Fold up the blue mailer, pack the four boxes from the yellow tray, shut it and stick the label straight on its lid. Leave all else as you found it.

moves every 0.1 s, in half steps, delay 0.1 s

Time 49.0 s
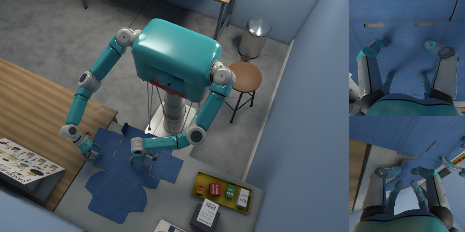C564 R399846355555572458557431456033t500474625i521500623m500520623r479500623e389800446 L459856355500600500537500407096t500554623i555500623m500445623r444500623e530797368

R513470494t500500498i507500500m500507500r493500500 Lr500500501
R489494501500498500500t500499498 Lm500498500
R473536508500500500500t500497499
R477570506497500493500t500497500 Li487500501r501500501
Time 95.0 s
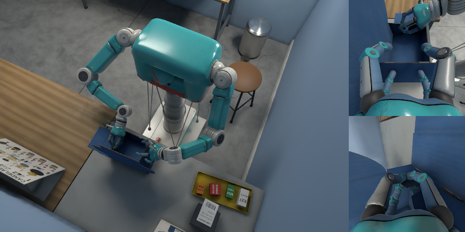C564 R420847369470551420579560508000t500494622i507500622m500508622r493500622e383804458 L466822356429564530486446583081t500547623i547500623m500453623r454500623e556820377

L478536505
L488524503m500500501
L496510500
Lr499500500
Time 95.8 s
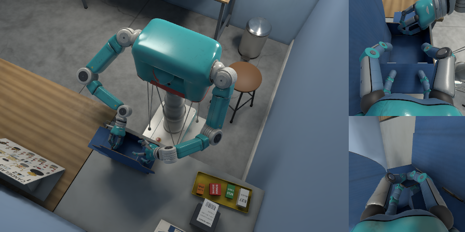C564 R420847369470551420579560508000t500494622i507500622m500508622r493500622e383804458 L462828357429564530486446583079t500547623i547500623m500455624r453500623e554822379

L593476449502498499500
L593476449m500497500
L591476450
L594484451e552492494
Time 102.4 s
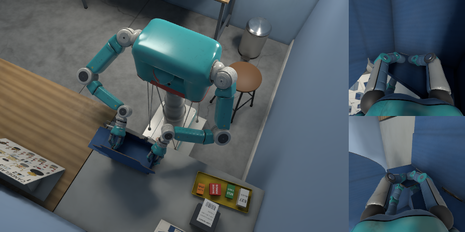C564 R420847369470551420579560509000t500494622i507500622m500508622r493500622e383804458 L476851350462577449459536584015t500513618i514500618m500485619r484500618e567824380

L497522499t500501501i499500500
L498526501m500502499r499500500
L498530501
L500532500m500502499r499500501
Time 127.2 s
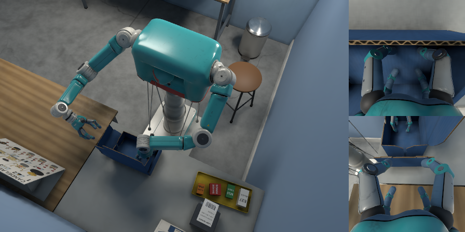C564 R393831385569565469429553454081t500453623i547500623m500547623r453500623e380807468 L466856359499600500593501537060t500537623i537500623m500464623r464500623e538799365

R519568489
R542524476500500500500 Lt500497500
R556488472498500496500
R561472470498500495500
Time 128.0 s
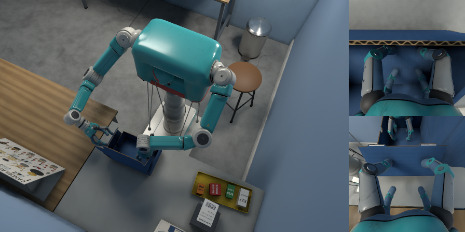C564 R412836376572561468432556452081t500453623i546500623m500547623r453500623e387814464 L466856359499600500593501537060t500537623i537500623m500464623r464500623e538799365

R567498467512500527500t500496500i505500500m500503500r496500500
R559504471518500540500i505500500m500502500r497500500 Lt500497500
R548510476522500547500t500499500i503500500m500500499r499500500 Lm500498501
R531514481524500553500t500501500i501500500m500499500r501500500 Lr495500502
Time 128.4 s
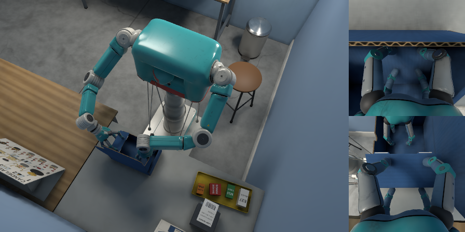C564 R426836371557578475421544457087t500450623i551500623m500550623r450500623e390811456 L466856359499600499593501537060t500537623i536500623m500464623r464500623e538799365

R517520488526500556500t500506500i496500500m500495500r501500500
R507530492526500556500t500505500m500495500r501500500
R501540497524500553500t500509500i490500500m500490500r499500500
R486548504516500539500t500511500i488500500m500499500 Lr494500502
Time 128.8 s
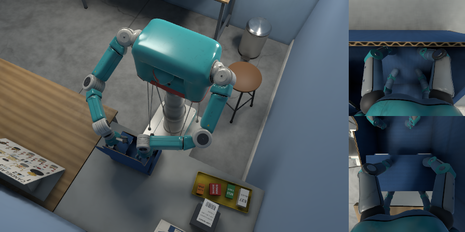C564 R429842369520597490408516463079t500454623i549500623m500546623r451500623e394803443 L466856359499600499593501537060t500537623i536500623m500464623r464500623e538799365

R477548508503500525500t500511500i488500500m500502500 Li501500501
R480530509483500516500t500512500i488500500
R489508505466498513500t500499500i488500500 Lt500497499
R495498504459498512500i488500500r501500500
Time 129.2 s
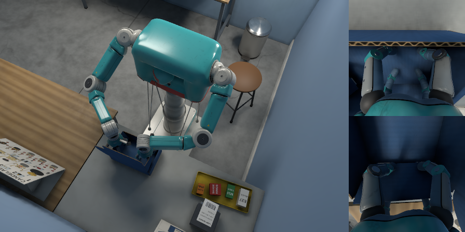C564 R425849371502599486407497463069t500464624i536500623m500546623r450500623e395803442 L466856359499600499593501537060t500537623i536500623m500464623r464500623e538799365

R495498504457498511500i488500500
R495498504458498510500t500502499i496500500m500499500
R495498504459498512500t500519495i482500492m500477496r523500497e480520553 Lt500499500i502500501
R495498502457498513500t500532488i467500480m500459487r542500488 Lt500500501
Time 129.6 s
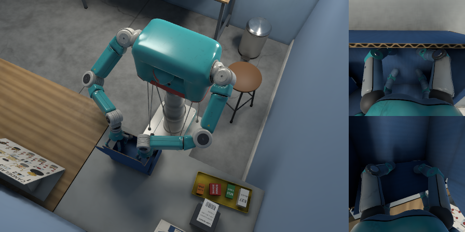C564 R425848372495590456409478466072t500461623i528500624m500546623r451500623e389809454 L466856359498600499593502537058t500534622i536500623m500464623r463500623e538800365

R495498502461498511500t500538482i461500471m500452477r550500479 Lr495500503
R490500502479500507500t500527485i469499477m500467482r534500483 Lt500501501
Rt500524487i466500474m500471482r527500484 Li503500502m500498501
Rm500474484r524500486 Lt500502501
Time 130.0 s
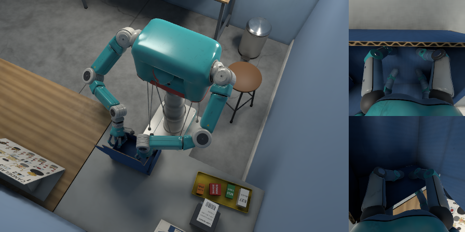C564 R424848372490578438411465471022t500483617i514500618m500519617r481500617e387813463 L465856359498600499593502537057t500534623i536500623m500463623r463500623e538799366

Rt500520489 Lt500503501
Ri468500473 Lt500504501m500498500r494500503
Ri468500472m500474483
R498496496 Lt500505501
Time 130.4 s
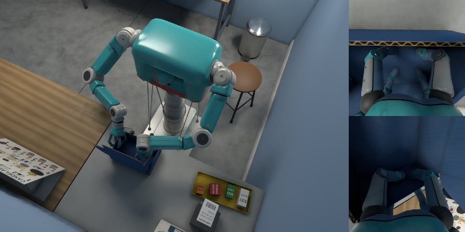C564 R424848372489578438411465472019t500486618i512500619m500518618r482500617e387813463 L465856359498600499593502537057t500534623i536500623m500463624r464500623e538799366

R498492496 Li504500501
R498490496 Lt500506501
R498486496
R498484496 Lt500506501
R498484496 Lt500506501m500500501
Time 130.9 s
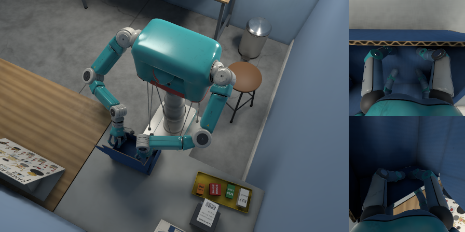C564 R424848372489578438411465471018t500486618i512500620m500518618r482500618e387813463 L465856359498600499593502537059t500535623i536500623m500462623r464500623e538799366

Lt500506501m500501500
Li504500502
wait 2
R497490497t500515490i471500475m500477485r520500487 Lt500505501i505500502r493500503
R497498497t500510494i477500482m500484491r514500493
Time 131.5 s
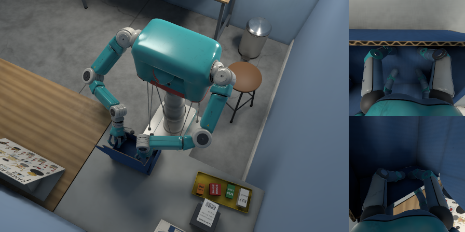C564 R424847372489578438411465471018t500486618i512500620m500518618r482500618e387813463 L465856359498600499593502537061t500537623i536500623m500462623r464500623e538799366

R497508497t500507496i481500487m500489495r508500496 Lm500502500
R498514496t500504498i484500490m500493497r504500498 Lm500501500
R498522496t500503499i487500492m500496498r501500500
R498528496t500502500i489500494m500498500r499500501
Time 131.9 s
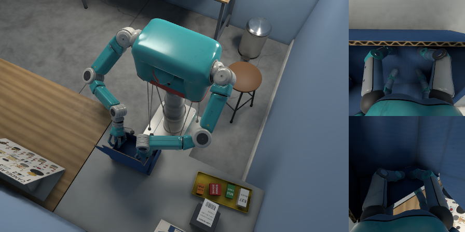C564 R424848372489577437411465472019t500485618i512500620m500518618r482500618e388814463 L465856359498600499593502537060t500537623i536500623m500463623r464500623e538799366

R498532496t500501500i491500495m500499500r498500502 L507536501r493500502
R497534499t500499500i493500496 L507538501
R497530499t500498500i494500497
R496528500t500498501i495500498m500497499 Li506500501
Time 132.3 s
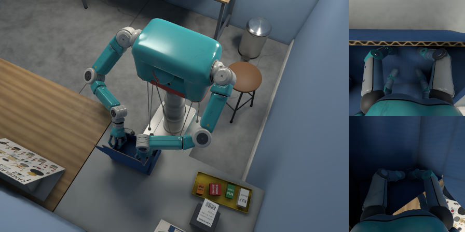C564 R424851372490577437411464472022t500486618i511500619m500521619r479500619e388815464 L465856359498600499593502537060t500537623i536500623m500463623r464500623e537799366

R496528502t500498501i495500498m500498499
R496530502i496501499m499498500r500501500 Li506500502
R496534502i496501499m499498500r499501500 Lr492500503
R496536502i494500497m500499500r497500500
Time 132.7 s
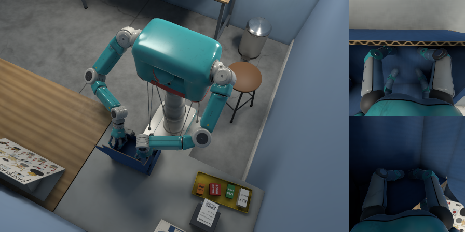C564 R425852372490577437411465472025t500483619i512500619m500521619r478500619e389816464 L465856359498600499593502537060t500537623i536500623m500463623r464500623e537799366

R496538502i494500497m500499500r498500501 Lt500504502
R494538501t500504500i490500497m500494499r503500500 Li507500502
R498502495500500500500t500505500
hold
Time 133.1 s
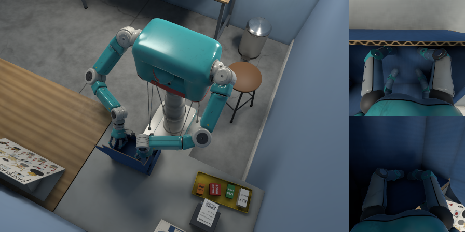C564 R425853372490579439410466471026t500484619i509500618m500523620r476500620e389816463 L465856359498600499593502537060t500537623i536500623m500464623r464500623e537799366

Rt500504500i492500497m500492498r505500499
Rt500503499m500493498 Lt500504501
hold
hold
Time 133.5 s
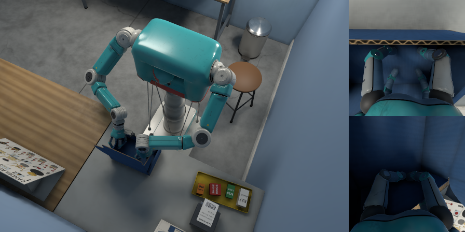C564 R424853372490579439410466471018t500489619i506500619m500521621r479500620e390816463 L465856359499600499593501537060t500537624i536500623m500464623r464500623e537799366

hold
Li508500501
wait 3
Ri494500497 Lt500504500r491500502
R500508496t500499500i495500497m500495498r503500499
R500514496t500499501i495500498r502500499
R501520497i496500498 Lt500503501i508500502
R501526497m500496499r501500500
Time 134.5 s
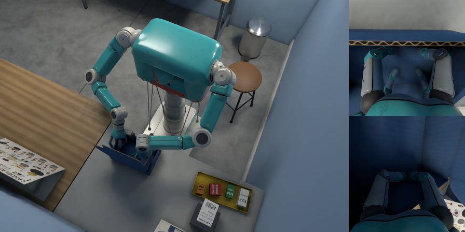C564 R424853372489578439410466472018t500489619i506500619m500521621r479500620e390816463 L465856359499600499593502537060t500537623i536500623m500464623r464500623e537799366

R501530497
R499534498 Li509500502
R499538498
R499538498
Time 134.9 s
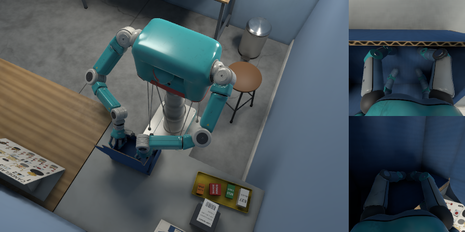C564 R425853371489579439410466472019t500489620i506500619m500521621r478500620e390816463 L465856359498600499593502537060t500537623i536500623m500463623r464500623e537799366

R499538498t500499500
hold
hold
R498538496 Lt500503502r491500503
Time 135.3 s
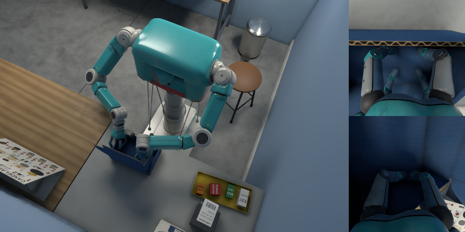C564 R425854372490579440410466471020t500488620i506500619m500522621r478500620e390816463 L465856359498600499593502537060t500537623i536500623m500463623r464500623e537799366

hold
R499538498
Li509500502
hold
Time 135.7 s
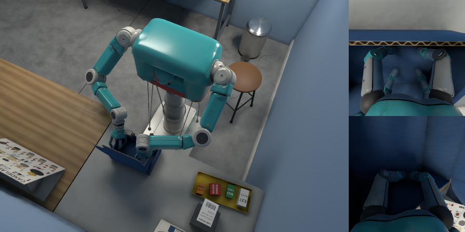C564 R425854372490579440410467471021t500488620i506500619m500522621r478500620e390816463 L465856359499600499593501537060t500537623i537500623m500464623r464500623e537799366

hold
Ri498500499m500497499r499500500 Lt500503501
R498540496t500499501i499500500
Rt500498501m500498500r498500501
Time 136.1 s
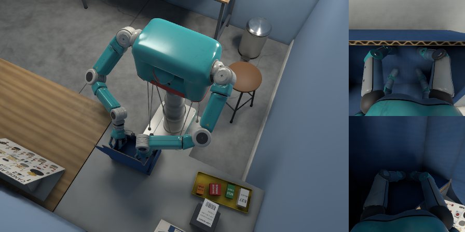C564 R425854372490579440410467471021t500488620i506500619m500522621r478500620e390816463 L465856359499600499593501537060t500537623i537500623m500464623r464500623e537799366

Ri500500501m500499500r498500501
Rr498500501
hold
Rt500499501i500500499
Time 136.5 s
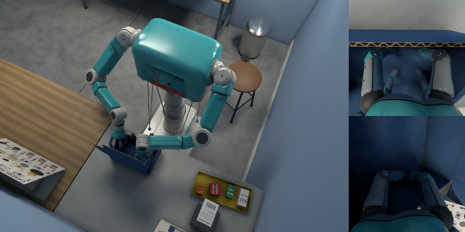C564 R425854372491580440410467470024t500486621i507500620m500523621r476500621e390816463 L465856359499600499593501537060t500537623i537500623m500464623r464500623e537799366

Rm500499500
Ri501500500 Lr490500502
Rr499500500
R497538497 Lt500503500
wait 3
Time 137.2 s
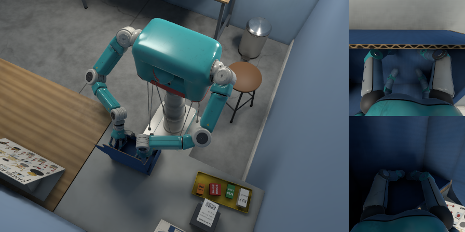C564 R425854372491580440410468470025t500485622i507500620m500524621r475500621e390816463 L465856360498600499593502537060t500537623i537500623m500464623r463500623e537799366

Rr499500501
hold
hold
hold
Lt500502501
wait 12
Lr491500503
Lt500502502
hold
R497534497t500497500i503500501m500501500r497500501
R497526499t500485502i518500504m500511502r488500502 Li508500501
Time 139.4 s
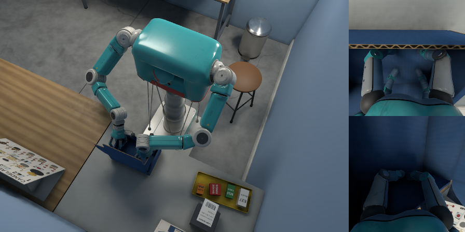C564 R425854372491580440410468470025t500485622i507500620m500524621r475500621e390816463 L465856360498600499593502537060t500537623i537500623m500464623r463500623e537799366

R496518500t500470502i536500504m500523502r477500502 Lt500502501r491500502
R496510500t500467501i541500502m500527502r473500502
R496502502t500470500r471500501 L509538500
R497498503t500473499r471500500 Lt500501500
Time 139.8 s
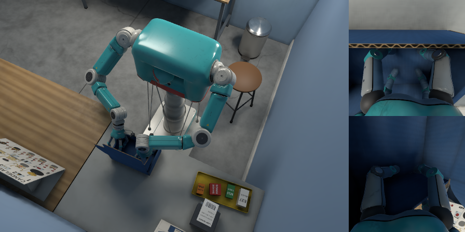C564 R425853371491579439410467471060t500467623i534500625m500541624r469500622e390816463 L465856360499600499593501537060t500537624i537500623m500464623r463500623e537799366

R499482507t500478498r472500499 Li507500501
R502454510t500484498r473500498
R502426510t500499500r480500497e482472489
R505412511t500508501r501500500e479466483
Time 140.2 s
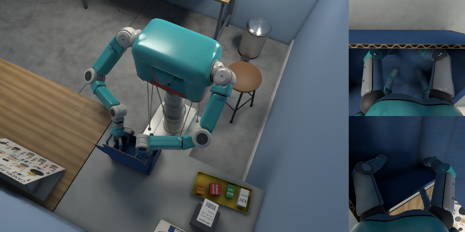C564 R425847373490578438411466471099t500439622i551500623m500552624r441500622e388815464 L465856360499600499593501537060t500537623i537500623m500464623r463500623e537799366

R496418511501494493500t500510502r511500502e473466495
R477438508500482480500t500507501r513500502
R459456506499470470500
R447470504498460461500 Li506500502
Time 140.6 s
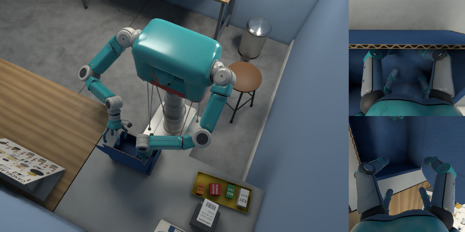C564 R424830376499578438410471466092t500447623i551500623m500552624r444500623e382808464 L465856360499600499593502537060t500537623i537500623m500464623r463500623e537799366

R441476501497456455500
R438478500496456453500
R442480498496456453500e492494512
R449484495497454455500e511510482
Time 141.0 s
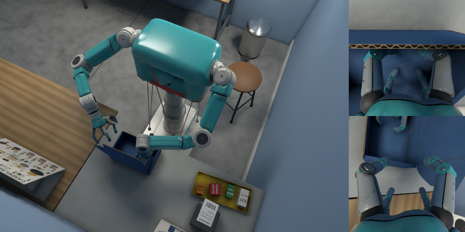C564 R413824377540571443420497440091t500448623i551500623m500552624r447500623e373800476 L465856360499600499593502537060t500537623i537500623m500464623r463500623e537799366

R461494482487454462500e524518456
R472504462468456477500 Li505500502
R481512458464466488500
R490510474479484497500
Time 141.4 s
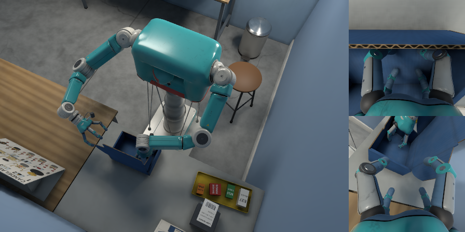C564 R404822374573551455445506417091t500448623i551500623m500552624r447500623e377803468 L465856360499600499593502537060t500537623i537500623m500464623r463500623e537799366

R497506493494496501500
R499500498
hold
R512502492503500501500 Lt500500501
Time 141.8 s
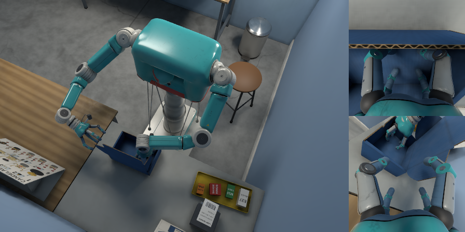C564 R403823371578545456451499413091t500448623i551500623m500552624r447500623e380804464 L465856360498600500593502537060t500537623i537500623m500464623r463500623e537799366

R535504486505498502500
R553504496505500502500 Li504500502
R550504523503506501500
R543504546500512500500
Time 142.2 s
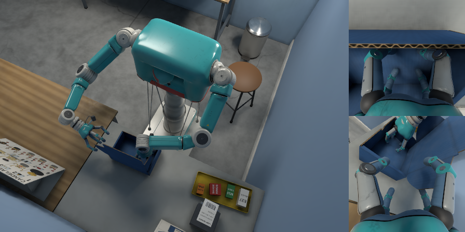C564 R410823370577547457452500413091t500448623i551500623m500552624r447500623e381805463 L465856359499600500593501537060t500537623i537500623m500464623r463500623e537799366

R546504547500516500500
R553504533500518500500m500497500 Li504500501r492500503
R559502519500516500500m500494500
R563498502500516500500m500492500
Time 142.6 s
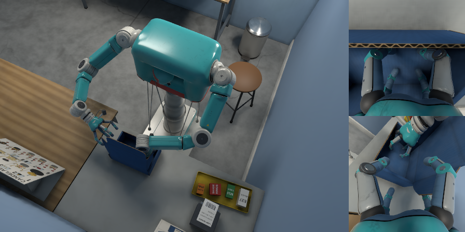C564 R419824379571548449441500419096t500448623i551500623m500558623r447500623e379811477 L465856360499600500593501537060t500537623i537500623m500464623r463500623e537799366

R563494484500516500500m500491500
R559490466499514498500m500491500
R552490450499512498500m500491500 Li503500501
R541494440500510500500m500491500
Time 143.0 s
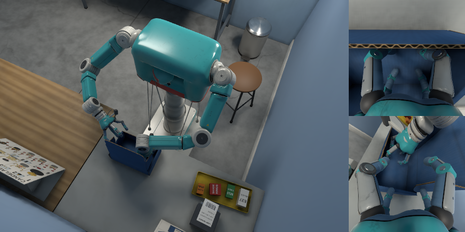C564 R432824377565547440432500427093t500448623i551500623m500554622r447500623e381813477 L465856360499600499593501537060t500537623i537500623m500464623r463500623e537799366

R527496435500510500500m500494501 Lt500501500
R514500434500510500500 Lt500501500
R503504439501510502500m500500501 Lt500501500
R499506454m500502501 Lt500501500
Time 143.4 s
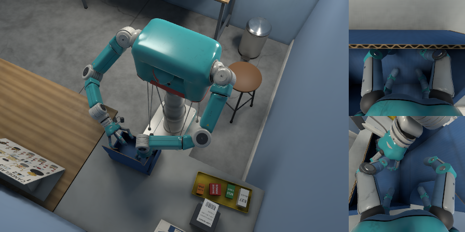C564 R438822364560547435426500432084t500448623i551500623m500546623r447500623e386814466 L465856360499600499593501537060t500537623i537500623m500464623r463500623e537799366

R497504475500502500500m500504500 Lt500500501
Rm500505500 Lt500500501i502500502
Rm500507500
Rm500508500
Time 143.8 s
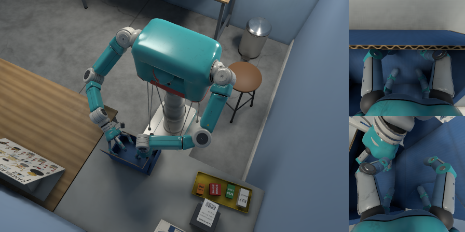C564 R438823359558547433424500435084t500448623i551500623m500546623r447500623e388813462 L465856360499600499593502537060t500537623i537500623m500464623r463500623e537799366

R503500516m500509500
R510500557m500509500
R515500592
R519500604m500505499e478512587 Li502500501
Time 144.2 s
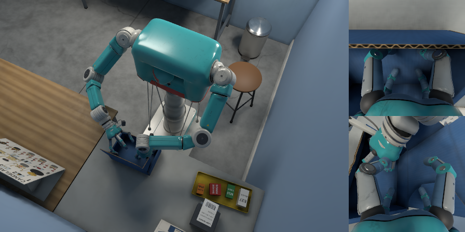C564 R439823364558547433424500434090t500448623i551500623m500552624r447500623e387815467 L465856360499600500593501537060t500537623i537500623m500464623r463500623e537799366

R504494595506502499500t500508500i493500500m500493500r508500500 Lt500500499
R468484580519502498500t500513500i488500500m500489500r513500500 Lt500500499
R427474557531502497500t500511500i488500500m500488500r513500500 L509514500
R398468531540504497500i488500500m500488500r512500500 L508468499t500500501
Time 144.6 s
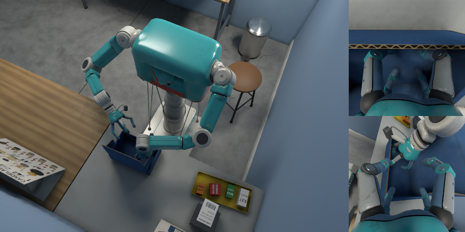C564 R438822385557551435423504436083t500454623i547500623m500550623r453500623e381814483 L465856360498600499593502537060t500537623i537500623m500464623r463500623e537799366

R384462516545504497500t500508500i488500500m500488500r512500500 L509418500t500506501i509500501m500494500r485500502
R383458514545504497500t500511500i489500500m500488500r511500500 L509382509i505500499r494500499
R383458518545506497500t500510500i495500500m500488500r505500500 L525392530500504500500m500494500r501500498
R382460516545506497500t500505500i495500500m500494500r505500500 L547422555500510500500r505500498e538466472
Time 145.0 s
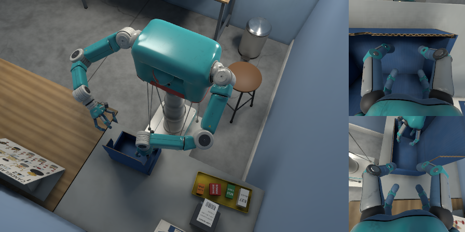C564 R415815391556568452422525443059t500465623i533500623m500537623r467500623e370798484 L467841360499600500593501537067t500540624i543500624m500460623r452500626e539794362

R405466513538504496500t500503500m500495500 L575448558500514500500e563456465
R453480508t500504499i492500498m500495498r507500499 L600468531502516499500r502500499e587458465
R488494503t500501500i499500500m500498500r501500500 L611480493502516499500e605472474
L611492454502514499500
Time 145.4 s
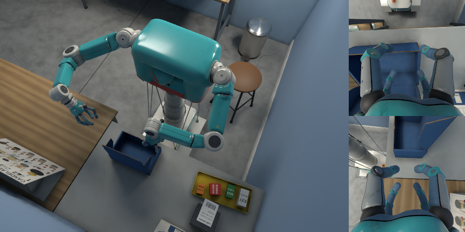C564 R396808393557576469421540453045t500471623i528500623m500529623r471500623e366787480 L481829370498600500596502528072t500542623i543500623m500457623r457500624e552786356

L604498429502514499500
L602502420501514497500
L602500420501514497500
L602500420502514499500
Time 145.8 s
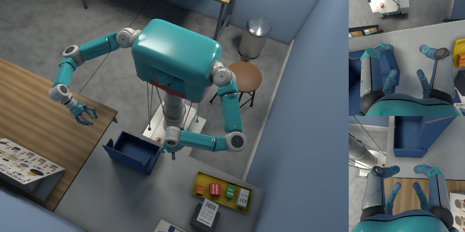C564 R396809393557576469421539453044t500471623i528500623m500529623r472500623e366787480 L504828357499600501598501518072t500542623i543500623m500457623r457500623e576782354

L600500421500514500500
L600500421500514500500
L600500421499514498500
L600506421499512498500
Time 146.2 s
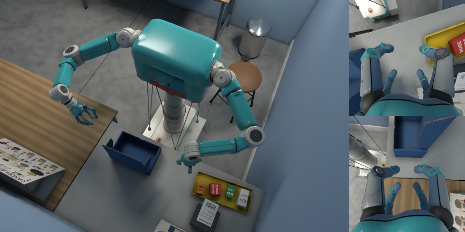C564 R396809393557576469421539453044t500471623i528500623m500529623r471500623e366787480 L526829340500600502600500508072t500542623i543500623m500457623r457500623e596776359

R501498502 L598514425500512500500
L592524427500510500500
L587530432500508500500
L586534434499508498500
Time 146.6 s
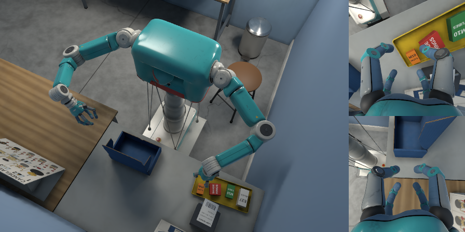C564 R396809393557576469421539453044t500471623i528500623m500529623r471500623e366787480 L547832323500600502600500499072t500542623i543500623m500457623r457500623e606773364

L572528445497508499500
L538514472
hold
hold
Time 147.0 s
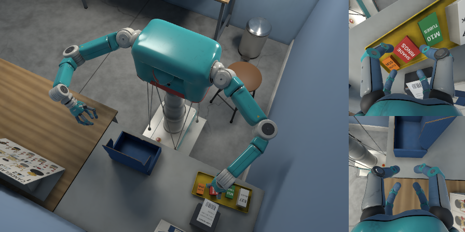C564 R396809393557576469421539453044t500471623i528500623m500529623r471500623e366787480 L561838312501600502600500494072t500542623i543500623m500457623r457500623e608774365

hold
hold
hold
R502498504 L500496504
